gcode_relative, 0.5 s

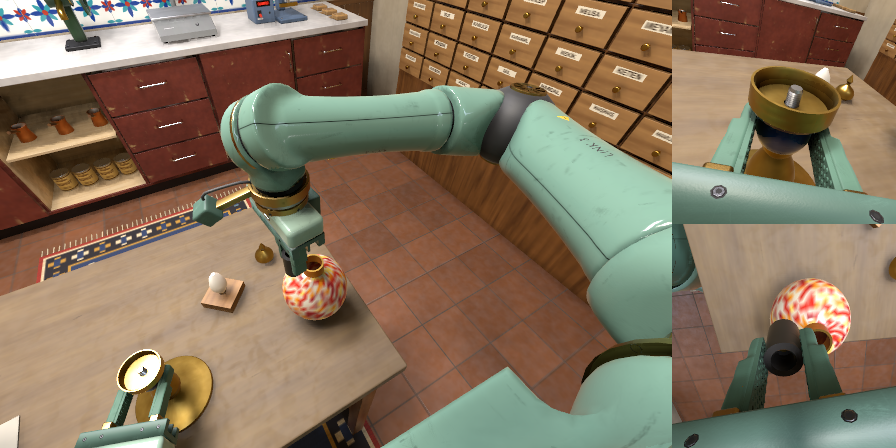R 397 -95 254, 0 0 -100, 98 18 0, 27. L 387 165 106, 94 -30 -14, -30 -95 1, 41. Base. Camera 129 -36 619, 61 -30 -74, -44 -90 0

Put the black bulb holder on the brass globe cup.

T1 G91 G1 X0.0 Y0.0 Z0.0 A0.0 B0.0 C0.0 S16.8
T2 G91 G1 X0.5 Y-0.5 Z-0.7 A-0.2 B-0.1 C0.2 S110.0
